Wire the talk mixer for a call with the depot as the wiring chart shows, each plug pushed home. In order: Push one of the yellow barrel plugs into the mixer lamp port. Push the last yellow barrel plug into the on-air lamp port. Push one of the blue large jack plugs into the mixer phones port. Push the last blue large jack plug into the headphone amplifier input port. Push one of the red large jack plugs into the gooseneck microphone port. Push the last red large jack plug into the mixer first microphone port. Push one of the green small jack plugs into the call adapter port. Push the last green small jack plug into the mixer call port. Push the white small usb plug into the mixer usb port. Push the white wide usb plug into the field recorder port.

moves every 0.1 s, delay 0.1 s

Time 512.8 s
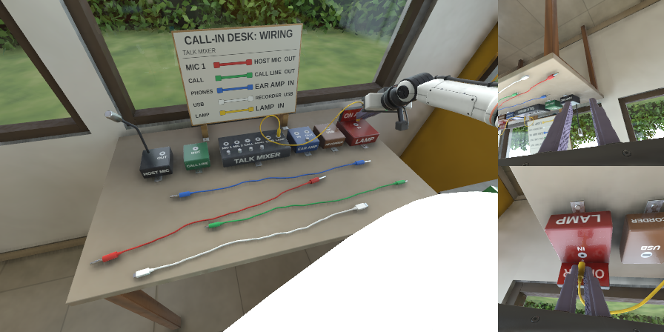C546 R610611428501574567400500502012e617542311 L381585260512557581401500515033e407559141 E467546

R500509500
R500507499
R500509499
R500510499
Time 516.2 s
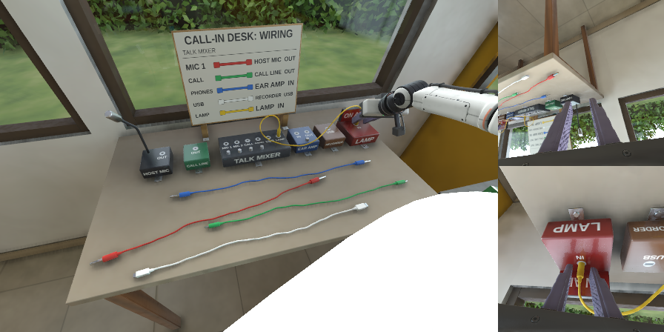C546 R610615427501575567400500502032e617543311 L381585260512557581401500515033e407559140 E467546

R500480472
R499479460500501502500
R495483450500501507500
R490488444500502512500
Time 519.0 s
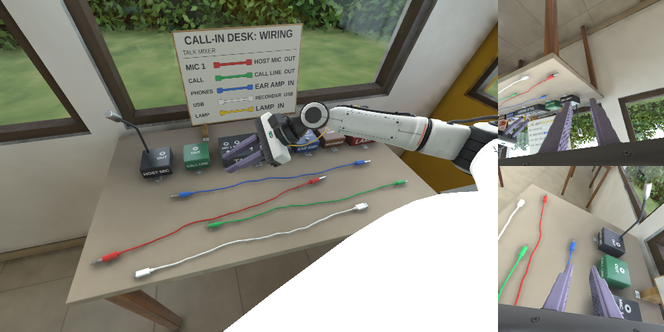C546 R483605357420560499477471593032e603559320 L381585260512558581401500515033e407559141 E467546

R452520487482501499500e454522516
R460528490487501499500
R472530493492500500500
R484524496497500500500
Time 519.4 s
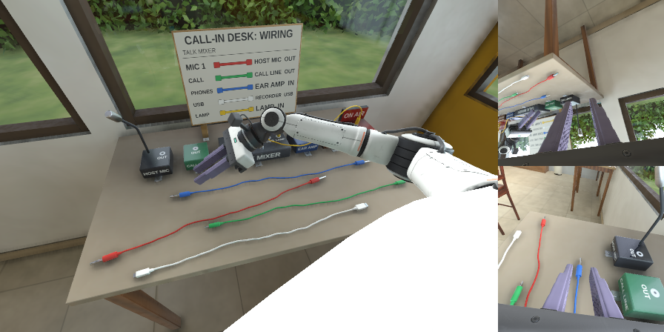C546 R463613351420558483477498597032e582570327 L381585260512558581401500515033e407559141 E467546

R493516498
R498507500
R500502501
hold
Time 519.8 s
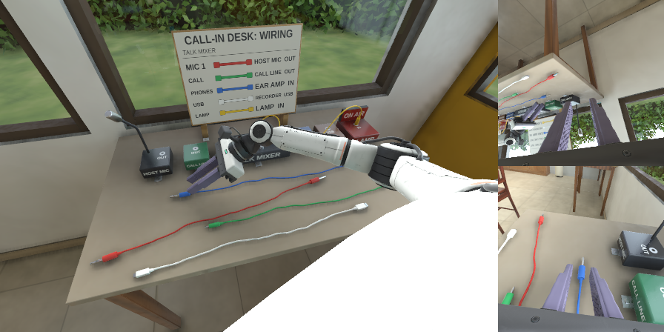C546 R458621350420557481477501597032e577575327 L381585260512557581401500515033e407559141 E467546

hold
R496506500500500500491
R492512499
R490516498
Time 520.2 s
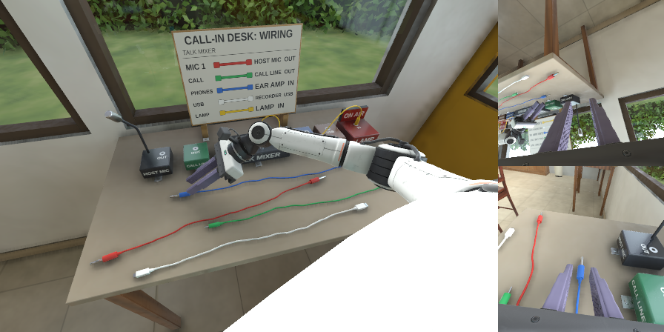C546 R457623350420557481477501597032e576575327 L381585260512557581401500515033e407559141 E467546

R491516499
R492513499501501500500
R494509499
R497505499
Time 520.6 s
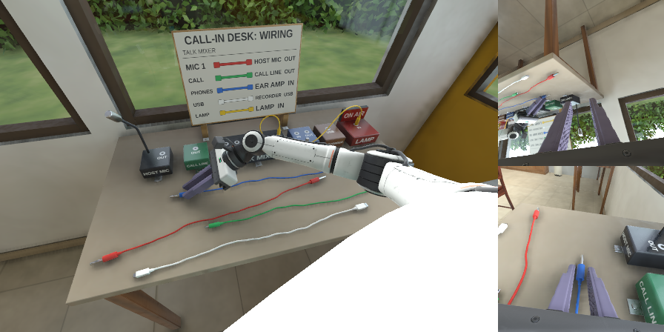C546 R453629350420557482478500598023e572578326 L381585260512557581401500515033e407559140 E467546

R498503500
hold
hold
R500502500500500500478
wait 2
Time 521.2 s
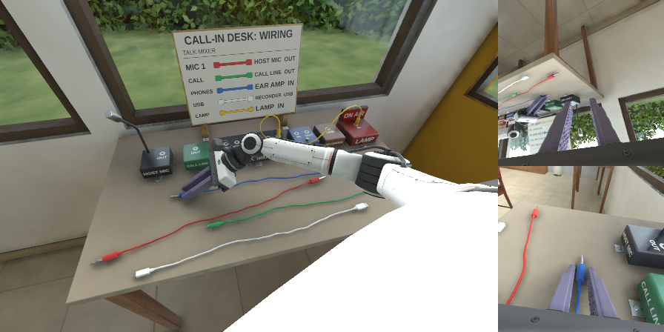C546 R452629350420557482478500598022e571579325 L381585261512557581401500515033e407559141 E467546

hold
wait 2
R500494500
R500484500500500500500
R501469501504500501500
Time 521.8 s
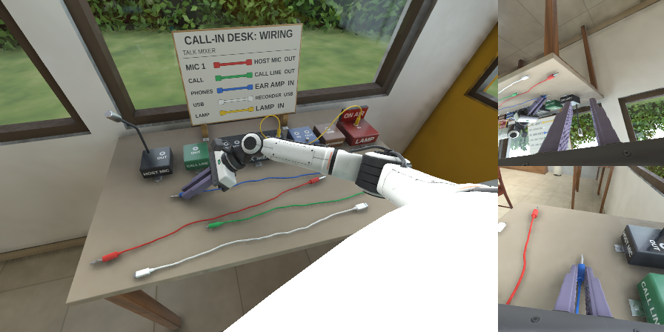C546 R452629350420557482478500598013e571579325 L381585260512557581401500515033e407559140 E467546

R504461501508499501500
R508458503515498500500
R514460506522497499500e524472507
R521466509526496498500
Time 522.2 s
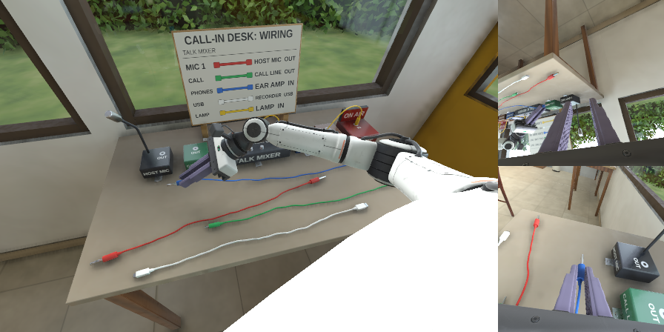C546 R454613350420559489477487596013e577572328 L381585260512557581401500515033e407559140 E467546

R526473511526496497500
R530481514526495494500
R533486516526494492500
R535490517525494491500
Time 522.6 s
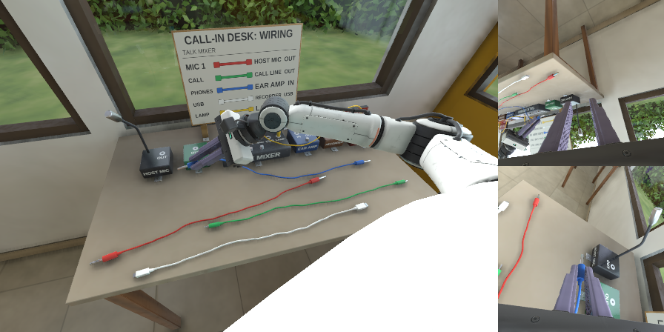C546 R465601355423564509470451582013e589561328 L381585260512557581401500515033e407559141 E467546

R536492518525494489500
R536492518524494487500
R536492518522493486500
R537493519521492484500
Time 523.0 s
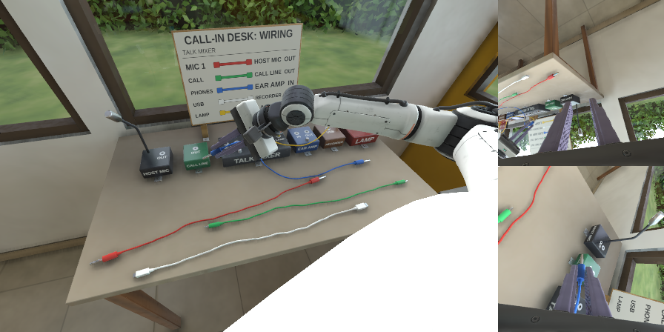C546 R481596363432568528453431555013e599553325 L381585260512557581401500515033e407559141 E467546

R538493520520492482500
R538492520518492481500
R537492521517492481500
R535492524515491480500
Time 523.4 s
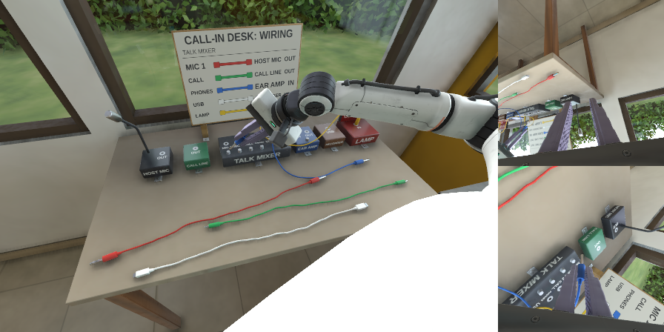C546 R498593372446573543430433526013e606547321 L381585260512557581401500515033e407559141 E467546

R532492528513491479500
R525492534511491478500
R516494539510490478500e482501515
R506497542508489478500e471504521
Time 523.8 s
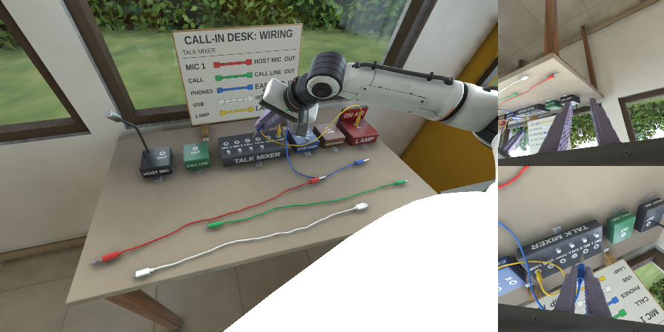C546 R512589384463577552410456502013e606545322 L381585260512557581401500515033e407559141 E467546

R498500542507489478500e463505524
R494513536505490479500
R495526527504491482500
R498534514503494488500
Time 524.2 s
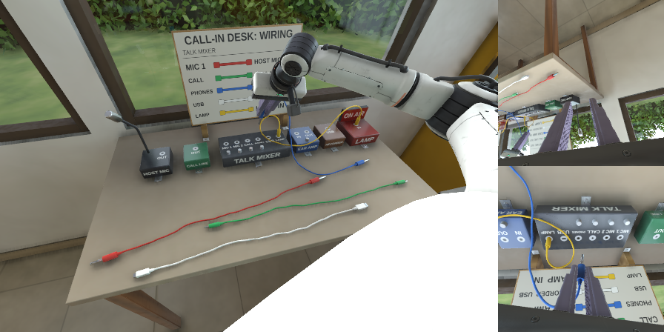C546 R512591402481582554402488483013e591547331 L381586260512557581401500515033e407559140 E467546

R500534504502497494500
R499527499
R499517499
R500508500
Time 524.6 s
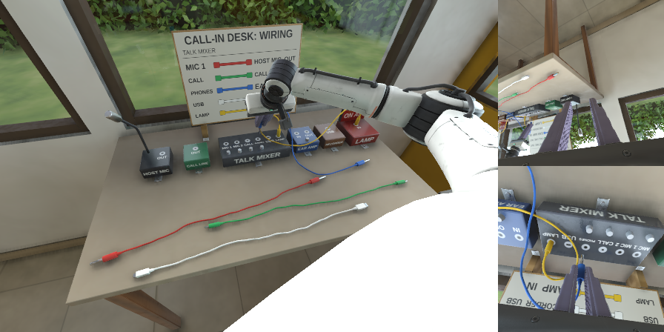C546 R511604405487582556403500477013e586551332 L381585260512557581401500515033e407559140 E467546

hold
hold
hold
R500501500
